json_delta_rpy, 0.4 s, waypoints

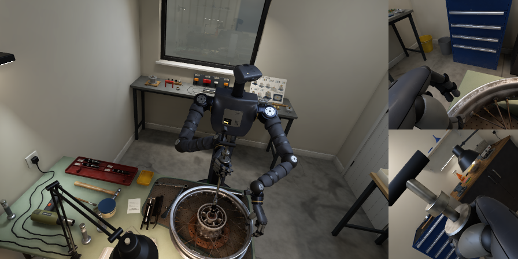R 675 8 504, 70 72 -6, 72 -70 -1, 0, tips 16 51 117, 19 56 124, 5 37 118, -12 44 119, -25 63 109. L 708 180 157, 40 -33 -86, -73 -68 -8, 28, tips 15 -25 124, 24 -68 125, 7 -68 125, -10 -40 66, -21 -39 60. Base. Camera 1415 -90 1157, -84 -10 -54, -18 98 11

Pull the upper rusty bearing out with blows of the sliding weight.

{"right": {"position": {"x": -1.5, "y": -4.8, "z": 2.1}, "rotation": {"roll": -0.1, "pitch": 1.8, "yaw": 0.0}, "thumb": {"thumb_x": 5.3, "thumb_y": 28.6, "thumb_z": -18.6}, "index": {"index_x": 0.7, "index_y": -24.4, "index_z": -12.2}, "middle": {"middle_x": 0.0, "middle_y": -0.3, "middle_z": 0.0}, "ring": {"ring_x": 0.2, "ring_y": -2.3, "ring_z": -0.6}, "little": {"little_x": -2.1, "little_y": -4.6, "little_z": -0.7}}, "left": {"position": {"x": 14.1, "y": 8.5, "z": -4.0}, "rotation": {"roll": -5.6, "pitch": 0.4, "yaw": 16.2}, "thumb": {"thumb_x": -0.5, "thumb_y": 0.5, "thumb_z": 0.1}, "index": {"index_x": -0.1, "index_y": -1.0, "index_z": 0.5}, "middle": {"middle_x": 0.8, "middle_y": -0.1, "middle_z": 0.0}, "little": {"little_x": 0.4, "little_y": -0.5, "little_z": -0.3}}}
